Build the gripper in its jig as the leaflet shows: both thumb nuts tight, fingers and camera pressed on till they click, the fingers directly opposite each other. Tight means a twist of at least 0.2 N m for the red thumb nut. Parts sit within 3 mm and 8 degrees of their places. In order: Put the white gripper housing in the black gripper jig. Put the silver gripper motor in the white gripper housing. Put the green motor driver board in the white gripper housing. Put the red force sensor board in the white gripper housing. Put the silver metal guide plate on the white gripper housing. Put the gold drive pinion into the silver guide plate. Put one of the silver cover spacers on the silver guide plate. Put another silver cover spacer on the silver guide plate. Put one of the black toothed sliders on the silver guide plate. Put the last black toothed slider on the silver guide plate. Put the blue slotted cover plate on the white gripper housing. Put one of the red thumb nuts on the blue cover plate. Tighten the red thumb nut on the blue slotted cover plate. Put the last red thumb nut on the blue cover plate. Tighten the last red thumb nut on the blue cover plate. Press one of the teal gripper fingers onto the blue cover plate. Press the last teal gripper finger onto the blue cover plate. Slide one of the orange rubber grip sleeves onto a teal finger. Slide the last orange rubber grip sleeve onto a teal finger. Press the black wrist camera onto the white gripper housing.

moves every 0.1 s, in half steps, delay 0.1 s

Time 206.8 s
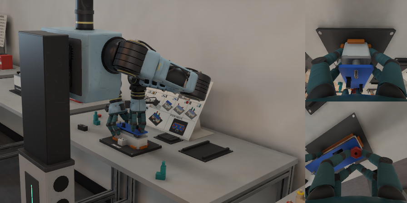C514 R490630628500600500529500404020t519482631i519518631m481506628r481495628e542571572 L472642654523594475573500568052t519534631i519466631m481466631r481534631e394559693

R515502481500356498500t500495500i500505500m500505500r500495500
R519502483500348500500t500492500i500507500m500513502r500486502
R523502486500344500500t500495500i500505500m500514503r500485503
R525502490500342500500t500499500m500512502r500487502
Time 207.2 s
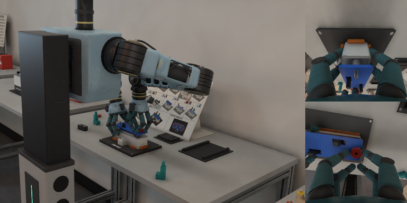C514 R492630626500600500584500446030t519476631i519523632m481512628r481489628e545566571 L472642654523594475573500568052t519534631i519466631m481466631r481534631e394559693

R524500496500342500500i500500499m500508501r500492501
R524500502500342500500m500504501
R523500508500342500500m500503501r500497501
R521502512500342500500
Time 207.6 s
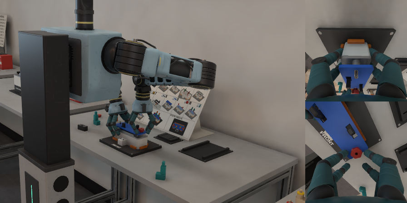C514 R496630625500600500593500537033t519475631i519525631m481524631r481476630e547559570 L472642654523594475573500568052t519534631i519466631m481466631r481534631e394559693

R517502515500342498500
R513502519500342500500
R508500521500342498500
R504500522500344500500
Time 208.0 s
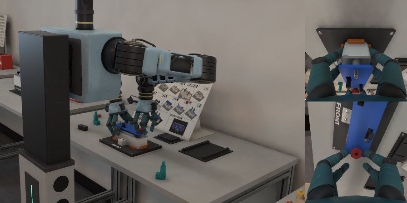C514 R498630627500600500544500590033t519475631i519525631m481525631r481475631e547556572 L472642654523594475573500568052t519534631i519466631m481466631r481534631e394559693

R500500520500360500500
R497502516500384500500
R497502510500422500500
hold
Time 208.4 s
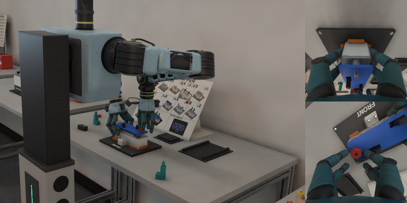C514 R499630631500600500468500595033t519475631i519525631m481525631r481475631e546553575 L472642654523594475573500568052t519534631i519466631m481466631r481534631e394559693

hold
hold
hold
hold
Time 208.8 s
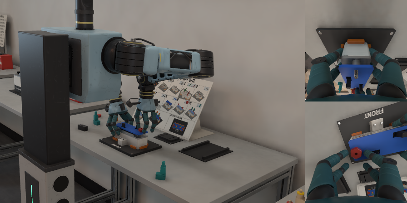C514 R498630632500600500451500587033t519475631i519525631m481525631r481475631e545553576 L472642654523594475573500568052t519534631i519466631m481466631r481534631e394559693

R498500496500504500500t500505500i500495500m500494500r500506500
R498500496500508500500t500503500i500497500m500495499r500505499
R500500496500514500500t500513496i500481494m500480493r500520493
R500500494502520500500t500505500i500496500m500495500r500505500
R503502492502538500500t500498501i500502501m500497501r500503501
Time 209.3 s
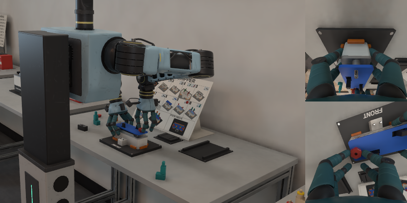C514 R498630631500600500455500589021t519481630i519519630m481515629r481485629e545553576 L472642654523594475573500568052t519534631i519466631m481466631r481534631e394559693

R503500488500562500500t499500500i500499500m500503502r500497502
R501502482500594500500t500513495i500479492m500483493r500517493
R500502478500622500500t500526487i500463479m500466479r500534479
R496502476500642500500t500530484i500457471m500461472r500539472
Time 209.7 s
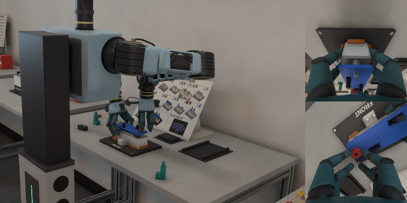C514 R499630630500600500497500600019t519482630i519518630m481505627r481494627e546554573 L472642654523594475573500568052t519534631i519466631m481466631r481534631e394559693

R492502473500650500500t500528486i500459473m500472479r500528479
R488502475500654500500t500526487i500460475m500473481r500527481
R484502479500656500500t500525488i500461476m500474482r500526482
R481502483500656500500t500524489i500462477m500475483r500525483
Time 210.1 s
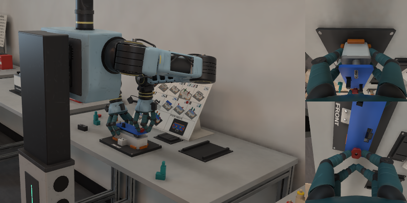C514 R497630626500600500571500571018t519483629i519518630m481505626r481495626e547558571 L472642654523594475573500568052t519534631i519466631m481466631r481534631e394559693

R479500486500656500500t500523489i500463478m500476484r500524484
R477502490502654500500m500477484
R474502496502656500500t500523490i500464480m500477485r500523485
R476502500502656502500t500522490i500465480m500478485e487526507
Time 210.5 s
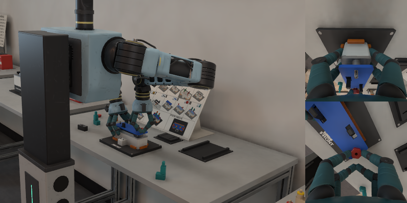C514 R494630625501600500600499506018t519483629i519518630m481505627r481495627e547561571 L472642654523594475573500568052t519534631i519466631m481466631r481534631e394559693

R475502506502656502500r500522485e485528509
R479502510500656502500
R481502513500652500500
R487502515500636500500t500521491i500466481m500479486r500522486
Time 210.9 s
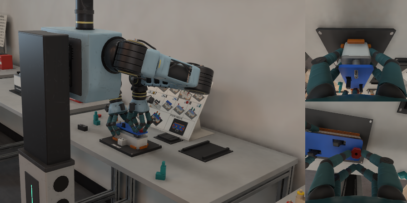C514 R491630626500600500571500430018t519483630i519518630m481505627r481495627e544566572 L472642654523594475573500568052t519534631i519466631m481466631r481534631e394559693

R491502513502614500500
R493502508502576500500
R496500504
R498500500500518500500
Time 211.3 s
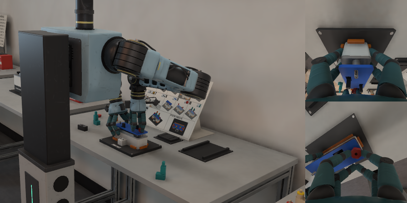C514 R490630628500600500521500402018t518483630i519518630m481505627r481495627e542570573 L472642654523594475573500568052t519534631i519466631m481466631r481534631e394559693

Rm500479487r500521487
R498502498
hold
R498502496502494500500t500516494i500474488m500484491r500516491
R498502494500472500500t500506498i500491497m500494497r500506497
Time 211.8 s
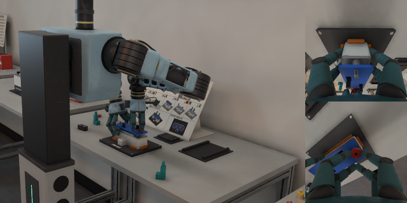C514 R490630629500600500516500401018t518483630i519518630m481505627r481495627e542571573 L472642654523594475573500568052t519534631i519466631m481466631r481534631e394559693

R501502488500444500500t500499500i500501500m500501500r500499500
R505502484500404500500t500497500i500503500m500503500r500497500
R509502481500374500500t500495500i500505500m500505500r500495500
R516502479500354500500t500493500i500507500m500513502r500487502
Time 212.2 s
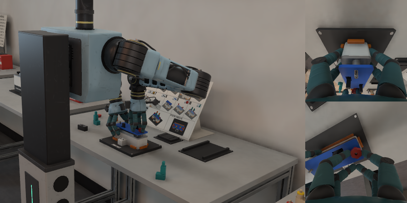C514 R490630627501600500538500408023t519480630i519520631m481507627r481493627e542569573 L472642654523594475573500568052t519534631i519466631m481466631r481534631e394559693

R519500481500346500500i500505500m500514503r500486503
R521500486500342500500t500498501i500502500m500513503r500488503
R525500490500342500500m500509502r500492502
R524502496500342500500
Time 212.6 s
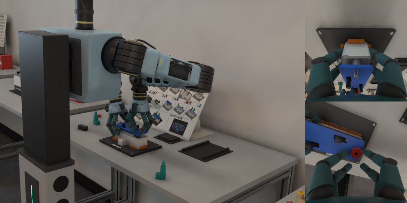C514 R493630625500600501596500473035t519474631i519526631m481521630r481479630e546562571 L472642654523594475573500568052t519534631i519466631m481466631r481534631e394559693

R524502502498340500500r500497501
R523500508500340500500
R521500512500340500500 Lt499481497i501531490m501531490r501471492
R519500515500342500500
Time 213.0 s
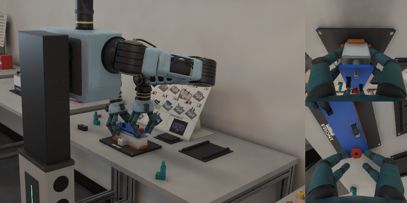C514 R496630625500600500589500546034t519475631i519525631m481524631r481476631e547558571 L472642654523594475573500568052t519534631i519466631m481466631r481534631e394559693

R515502519500342498500
R508502521500340498500
R504500522500344498500
R499502520500360500500
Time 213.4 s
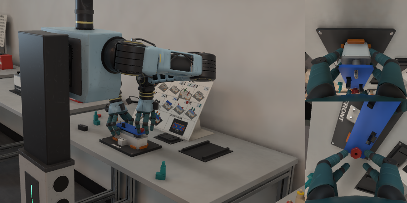C514 R499630629500600500514500599034t519475631i519525631m481524631r481475631e547553574 L472642654523594475573500568052t518534631i519466631m481466631r481534631e394559693

R497500516500382500500
R497502510500422500500
R498502504500456500500
hold
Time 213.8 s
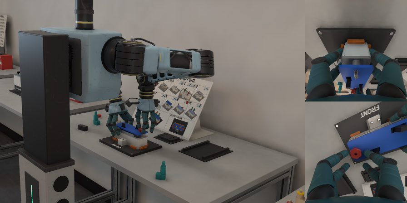C514 R498630631500600500458500591034t519475631i519525631m481524631r481475631e546552576 L472642654523594475573500568052t518534631i519466631m481466631r481534631e394559693

hold
R500500498
hold
Rt500506500i500495500m500495500r500505500
R500502496500504500500t500510500i500489500m500490500
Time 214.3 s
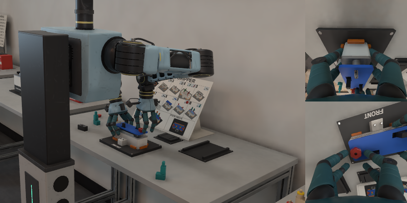C514 R498630632500600500451500587034t519475631i519525631m481524631r481475631e545552576 L472642654523594475573500568052t518534631i519466631m481466631r481534631e394559693

R502502496500508500500t500505500r500505500
R502502496500514500500t500503500i500496500m500496500r500505500
R502502494500520500500t500500499i500501500m500497500r500505500
R503502492500540500500t500502499i500498499m500499500r500501499
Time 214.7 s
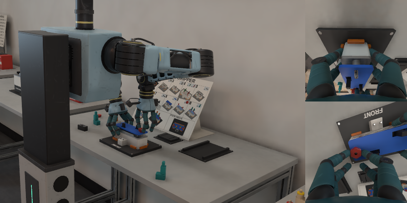C514 R498630631500600500455500589022t519480632i519519631m481516631r481481631e545552576 L472642654524594475573500568052t518534631i519466631m481466631r481534631e394559693

R503502488500564500500t500512495i500482493m500484494r500515494
R501502482500596500500t500522491i500467484m500472485r500528485
R500500476500624500500t500528486i500461476m500466477r500535478
R496500474502644500500t500526487i500462477m500476483r500524484
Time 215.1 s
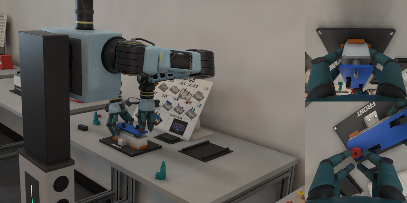C514 R499630630500600500489500599019t518482630i519518631m481504627r481493627e546553574 L472642654523594475573500568052t518534631i519466631m481466631r481534631e394559693

R492500475502654500500t500524488i500464479m500478485r500522486
R486502477500658500500t500523490i500465481m500480488r500520488
R481500481500658500500t500522490i500466481m500481488r500519488
R479500484500658500500i500467482r500519489
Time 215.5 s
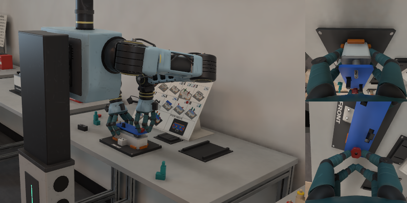C514 R498630626500600500565500576018t518483630i519518631m481504626r481494627e547557571 L472642654523594475573500568052t518534631i519466631m481466631r481534631e394559693

R477500488500658500500t501521491m500482489r500518489
R475502492502658500500i500467483r500518490
R474502498502658500500i500468483
R476502504502658500500m500483489r500517490
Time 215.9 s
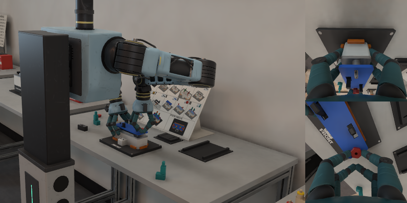C514 R494630625501600500600499502019t519483630i519518631m481504626r481494627e546562571 L472642654523594475573500569052t518534631i519466631m481466631r481534631e394559693

R477502508502658500500t500520492m500483490
R481500513502658500500
R483500517502656500500
R487502517502640502500i500469484m500484490r500516491 Lr501472492
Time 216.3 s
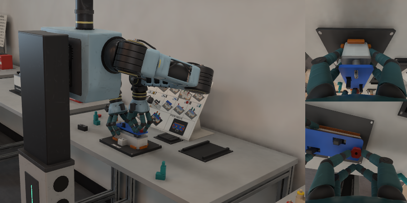C514 R491630626501600500568500427019t519482630i519518631m481504627r481494627e543567572 L472642654524594475573500569052t518534631i519466631m481466631r481534631e394559693

R493502514500616500500
R495500508500578500500t500519492i500470485m500485491
R498500504r500515491
R498500500502518500500i500471485r500515492
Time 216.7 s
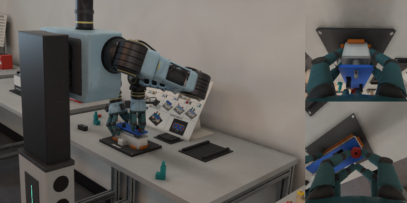C514 R490630629500600500515500401019t519482630i519518631m481504627r481494627e541571573 L472642654524594475573500569052t518534631i519466631m481466631r481534631e394559693

hold
hold
hold
R501502492500474500500t500514495i500478490m500489494r500511494
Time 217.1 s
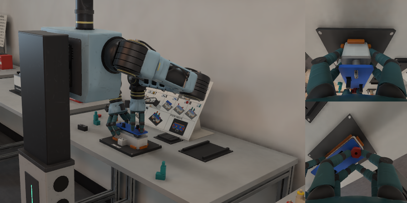C514 R490630629500600500510500401019t518482630i519518631m481504627r481493627e541571573 L472642654523594475573500569052t518534631i519466631m481466631r481534631e394559693

R503502488500444500500t500505498i500492497m500496498r500504498
R505500482500402500500t500499500i500501500m500501500r500499500
R512500479500372500500t500497500i500503500m500503500r500497500
R516500479500352500500t500495500i500505500m500505500r500495500
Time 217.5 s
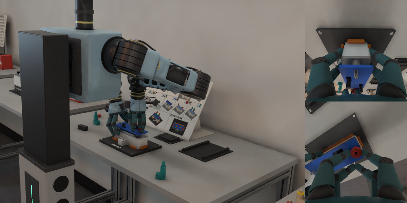C514 R490630627500600500541500409022t519481631i519520631m481506627r481492627e543568572 L472642654524594475573500569052t518534631i519466631m481466631r481534631e394559693

R519502481500342500500t500492500i500507500m500514502r500488502
R521502486500340500500t500494500i500504500m500515503r500487503
R525502488500338498500t500498500m500514503r500489503
R525502494500338498500m500509502r500493502
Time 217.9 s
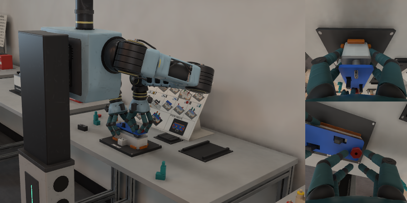C514 R493630625500600500595500469035t519474631i519525631m481518629r481481629e546563571 L472642654524594475573500569052t518534631i519466631m481466631r481534631e394559693

R526500500500338500500r500495501
R524500506498338500500m500503501r500497501
R521500512498338500500
R519502515500338500500
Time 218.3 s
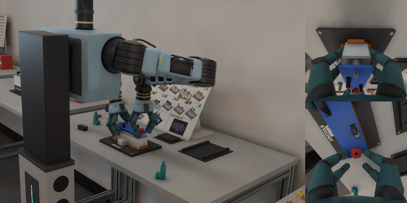C514 R497630625500600500585500552034t519475631i519525631m481524631r481476631e547557571 L472642654524594475573500569052t518534631i519466631m481466631r481534631e394559693

R515502519500338500500
R510502521500338500500
R504500522500340500500
R500500520500356500500
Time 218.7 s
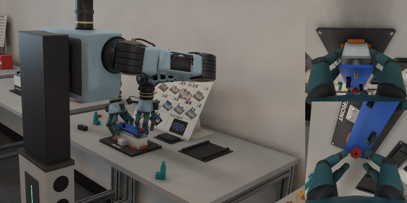C514 R499630629500600500515500599034t519475631i519525631m481525631r481475631e547554573 L472642654523594475573500569052t518534631i519466631m481466631r481534631e394559693

R497500516500380500500
R497500512500420500500
R498502504
hold
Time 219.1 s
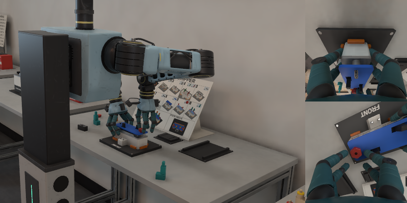C514 R499630631500600500458500591034t519475631i519525631m481525631r481475631e546552575 L472642654524594475573500569052t518534631i519466631m481466631r481534631e394559693

hold
hold
hold
R500502498502504500500t500505500i500494500m500494500r500506500
R500502498502506500500t500504500i500495499m500496499r500505499
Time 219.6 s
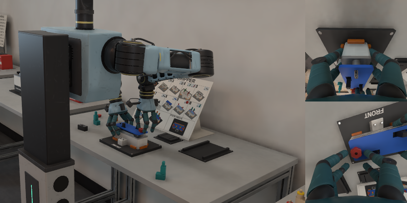C514 R499630632500600500452500588032t519475631i519525631m481524631r481476631e545552576 L472642654524594475573500569052t518534631i519466631m481466631r481534631e394559693

R500502496502512500500t500512497i500480494m500480494r500520494
R500502494500520500500t500504500i500495500m500496500r500505500
R501502492500538500500t500498501i500502501m500498501r500503501
R503502488500560500500t500501500i500497499m500501501r500499501
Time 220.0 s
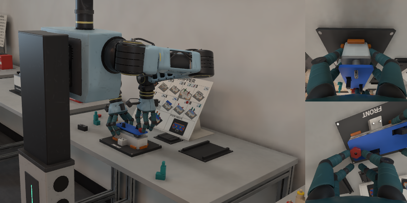C514 R499630631500600500461500592023t518480631i519519631m481515630r481486630e546552575 L472642654524594475573500569052t518534631i519466631m481466631r481534631e394559693

R501502482500590500500t500515494i500477490m500481491r500519491
R502502478500616500500t500526487i500462477m500466478r500534478
R498502476500634500500t500529484i500458471m500464473r500536473
R494500475500642500500t500527486i500459472m500472479r500528479
